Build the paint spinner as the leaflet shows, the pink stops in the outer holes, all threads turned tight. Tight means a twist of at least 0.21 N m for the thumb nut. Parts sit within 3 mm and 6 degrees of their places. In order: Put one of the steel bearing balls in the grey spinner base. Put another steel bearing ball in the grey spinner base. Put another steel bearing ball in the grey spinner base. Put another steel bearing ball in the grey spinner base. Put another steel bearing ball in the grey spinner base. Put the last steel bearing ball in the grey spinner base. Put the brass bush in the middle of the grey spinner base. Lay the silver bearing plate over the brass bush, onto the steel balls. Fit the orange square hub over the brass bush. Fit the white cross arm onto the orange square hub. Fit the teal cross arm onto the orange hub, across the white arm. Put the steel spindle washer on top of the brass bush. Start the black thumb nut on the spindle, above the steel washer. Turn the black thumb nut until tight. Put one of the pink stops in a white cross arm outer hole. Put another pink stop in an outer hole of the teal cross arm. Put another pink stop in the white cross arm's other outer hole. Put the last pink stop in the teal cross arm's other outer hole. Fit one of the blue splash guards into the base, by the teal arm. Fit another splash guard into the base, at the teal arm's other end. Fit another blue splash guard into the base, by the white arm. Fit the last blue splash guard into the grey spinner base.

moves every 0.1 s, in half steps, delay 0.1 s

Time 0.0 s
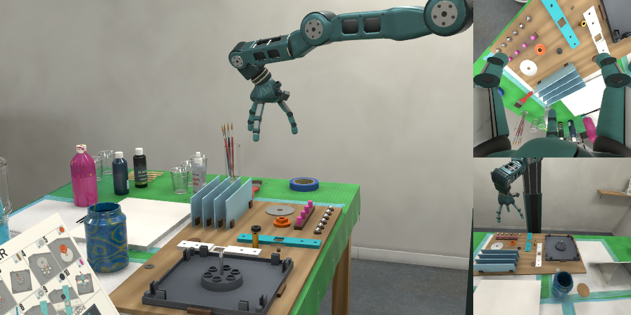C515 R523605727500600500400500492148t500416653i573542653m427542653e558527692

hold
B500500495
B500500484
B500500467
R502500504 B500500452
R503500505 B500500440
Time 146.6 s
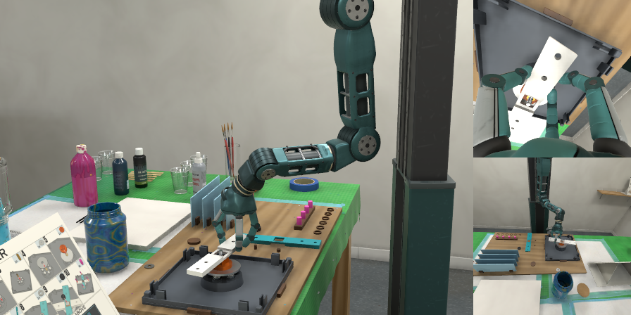C515 R499662642497600503588504453039t500456653i517510650m483510648e578598653

R505500497498510501500i483485489m512489492
R505500497498510501500i483485489m512489492
R505500497498508501500i483485489m512489492
R502500496498506501500i483485489m512489492
R502500499500504500500i483485489m512489492
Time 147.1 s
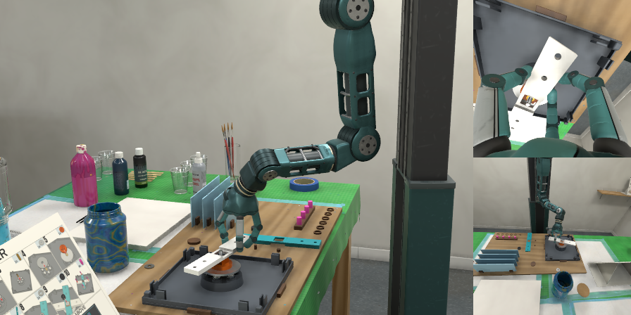C515 R500662641496600502584504445039t500456653i517510650m483510648e578598653

R502500499i483484489m512489492
Ri483484489m511489492
Ri484484489m511489493
Ri484484489m511489493
R500504500i484484489m511488493
R500508500i484484489m511488493
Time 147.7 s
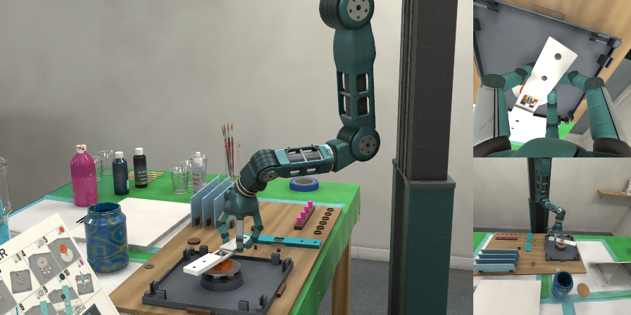C515 R501663641496600502583504444039t500456653i517510650m483510649e578598653

R500510500i484484489m511488493
R500508500i484484489m511488492
R500510500i484484489m511488493
R500512500i484484489m511488493
R500512500i484484489m510489494
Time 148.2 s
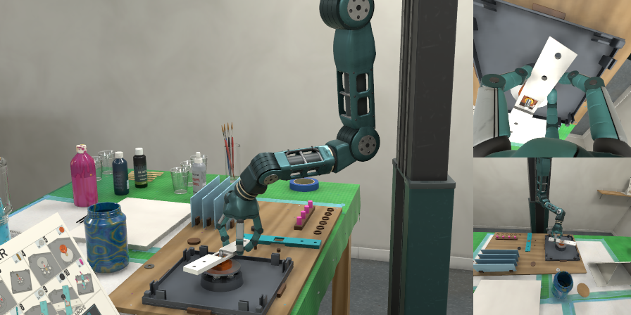C515 R500665641496600502583505444039t500456653i517510650m483510648e578598653

R500512500i484484489m509489494
Ri484484488m509489494
R500498500500500500500i484484488m508489495
Ri484484489m508490496
Ri485484489m508490496
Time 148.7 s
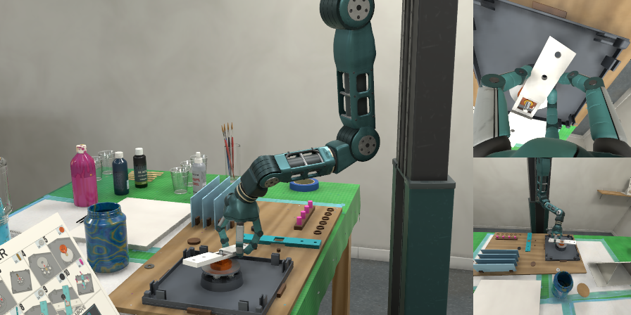C515 R500666641495600502583505444038t500455653i517510650m484509647e578598653

Ri485484489m508489495
Ri485484489m508489495
Ri485483489m508489495
R500500500i485483489m508489495
R501492502501500497500i485483489m507489495
R503484501i485483489m507489495
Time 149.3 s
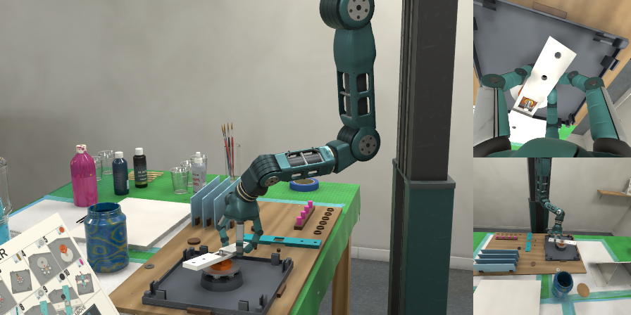C515 R500665641495600502583505444038t500455653i516510650m484509648e578598653

R500480500i486483489m507489495
R499480498i486483490m508489495
Ri486483490m508489495
R500496500i486483490m507489495
Ri486483490m507489494
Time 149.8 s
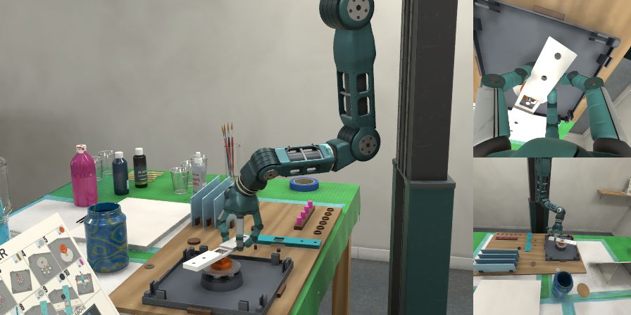C515 R501662641496600502583504444038t500455653i516509650m484509649e578598653

Ri486483490m507489494
Ri487483490m507489494
R502500499502502499500i487483490m507489495
R501502497504506499500i487483490m507489495
R501504497504506499500i487483490m507489495
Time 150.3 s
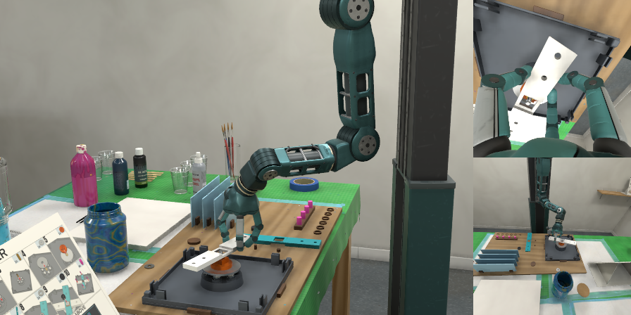C515 R501662641497600503582504443038t500455653i516509650m484509649e578598653

R501504497503504498500i487483491m507488495
R502502499i487483491m507488495
Ri487483491m507488495
Ri487483490m507488494
Ri487483490m506488494
R500500500i487483490m506488494
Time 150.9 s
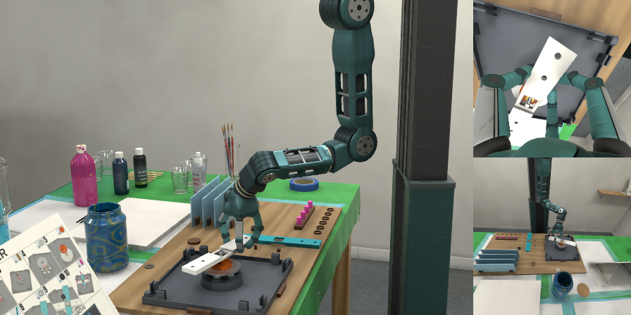C515 R501662640498600506580505441039t500455653i516510650m484509649e576598653

Ri487483491m506488495
R500502500i488483490m506488495
R500506500i488483490m506488495
R500508500i488482491m506488495
R500508500i488483491m506488495
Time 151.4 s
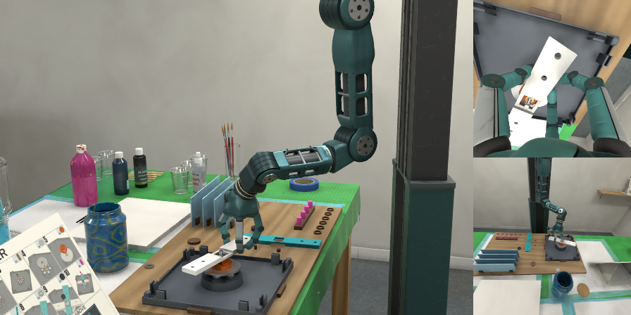C515 R501663640498600506581505441038t500455653i516509650m484509649e576598653

R500508500i488482491m505488495
R500510500i488482491m505488495
R500510500i488482491m505488495
R500508500i488482491m505488495
R500508500i489482491m505488495
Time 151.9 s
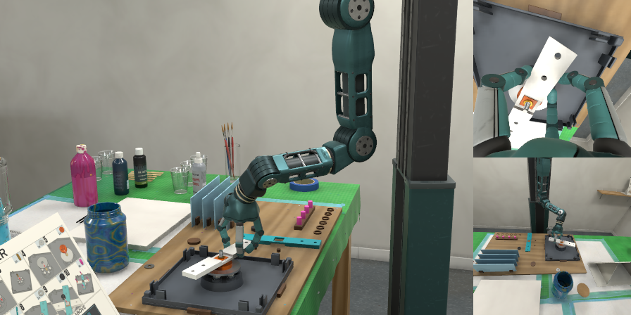C515 R501666640498600506581505441039t500455653i516509650m484510649e576598653

Ri489482491m505488495
Ri489482491m505488495
Ri489482491m505488495
Ri489482491m505488496
Rt500523494i491488494m505493497
R500500500t500507499i498496499m501497499
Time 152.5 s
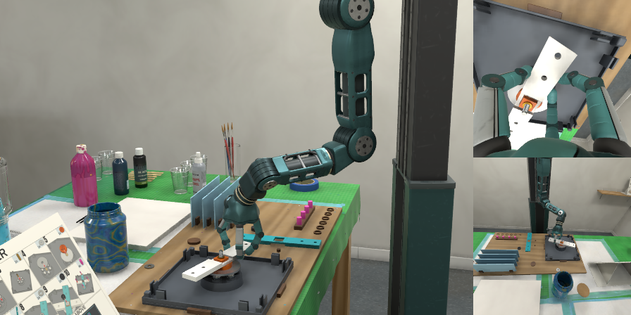C515 R501667640498600506580505441039t500455653i516510650m484510649e576598653

R500502500t500499500i501500500m499500500
Rt500499500i501501500m499501500
Rt500499500i502501500m498501500
Rt500499500i502501500m497502500
Rt500496500i509505501m491505502
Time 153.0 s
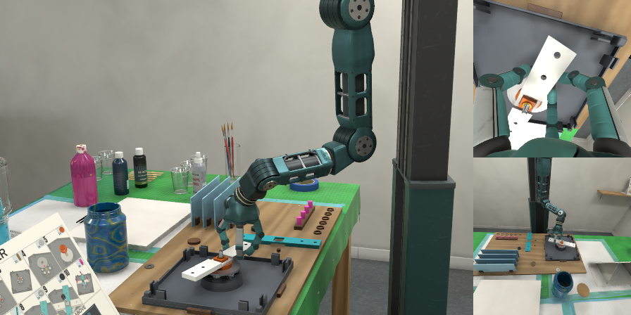C515 R501667640498600506580505441043t500452653i518510650m482510649e576598653

Rt500491499i521512502m479512503
R502496499t500492499i521512502
R502476499t500498499i514508501
R501456504500504500500t500503500m494504501
R501444523499518498500t500505500i502501500
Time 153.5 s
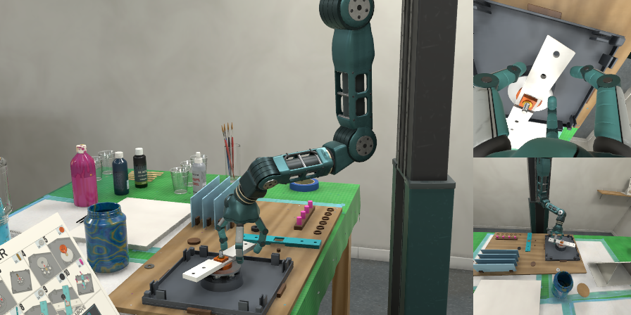C515 R501666640498600506581505441077t500444653i537521652m464521652e576598653

R503444544499534498500t500505500
R504460567499550498500t500505500
R504478584498562501500t500505500m499500500
R503490590498568501500
R506498590500570500500
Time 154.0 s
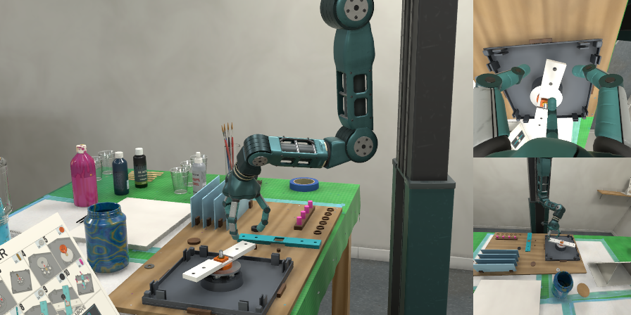C515 R502654654500600504555503417077t500451653i540523652m460523653e576598651

R507506592499570498500
R505510593500570500500
R504514591500570500500
R506518590500570500500
R507522592500570500500
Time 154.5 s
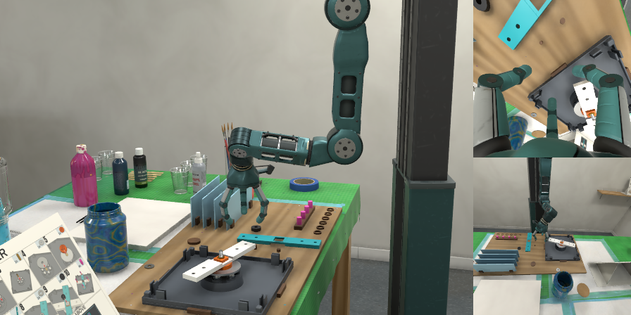C515 R504655678501600501494501400077t500453653i540523652m460523653e567598650

R507526592501570502500
R506532590501568502500
R504536582501562502500
R503534558501544502500
R504530534502526499500
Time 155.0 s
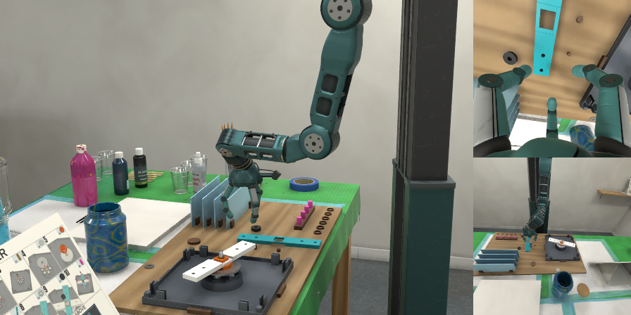C515 R505663701500600499437500423077t500453653i540523652m460523653e552596658

R502516513502512499500
R501504504
hold
hold
R499516498t500503500i497498500m503498500
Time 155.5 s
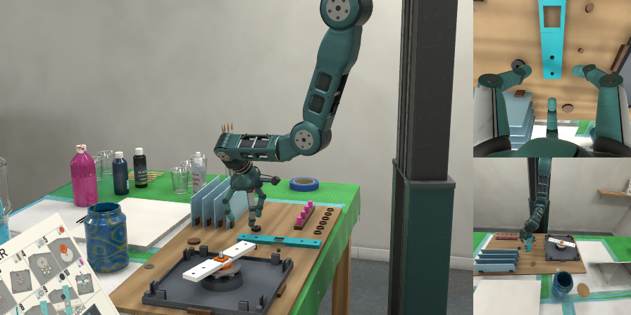C515 R506667706500600500427500431077t500453653i540523652m460523653e548595661

R499534498t500505500i496498500m504497500
R497550499t500505500i496498500
R498558501t500501500i499499500m502499500
R500552500t500507498i491495498m509495498
R500538500t500502500i498499500m502499500
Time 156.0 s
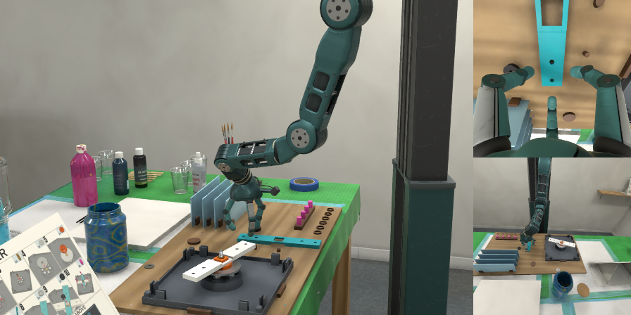C515 R505675706500600500428500431068t500458653i537521652m463521653e545594663

R500520500t500507499i492496499m508495498
Rt500499501i502501501m498501501
hold
hold
Rt500505500i496498500m504498500
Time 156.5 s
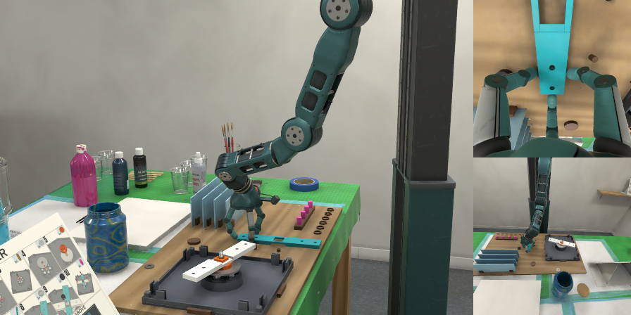C515 R505682706500600500428500431059t500462652i533519652m468519652e543593664

Rt500505500i496498500
Rt500505500i496498500
Rt500505500i496498500m504497500
Rt500505500i496498500m504498500
Rt500501500i499500500m501500500
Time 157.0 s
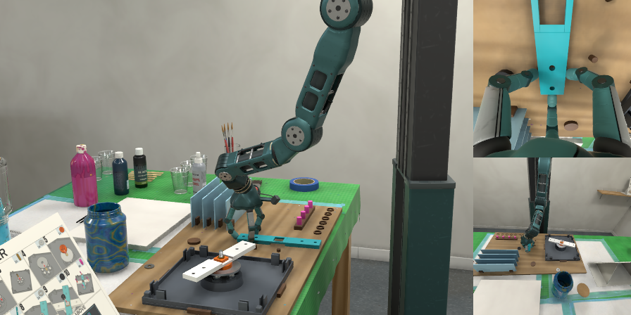C515 R505682706500600500428500431050t500467653i529517653m471516653e543593664

Rt500508497i490494496m510494496
Rt500517493i480488491m520488491
Rt500523490i473484486m527484486
hold
hold
Rt500521492m524486488
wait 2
R500476500
R501454497500496500500
R502440482500486500500
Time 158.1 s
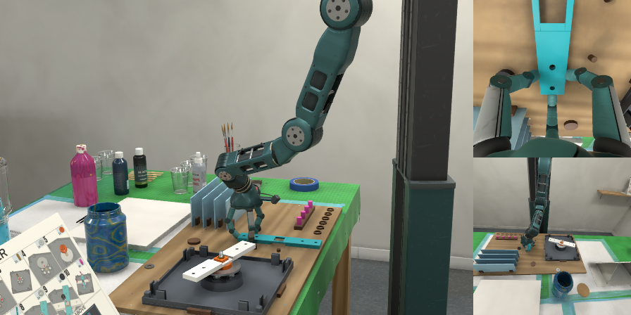C515 R505680706500600500428500431045t500469652i528516651m474515651e544594664

R502436467500474500500i474484487m521488490
R502444460499466498500
R501456458499464498500
R501466458499462498500
R501472458499462498500
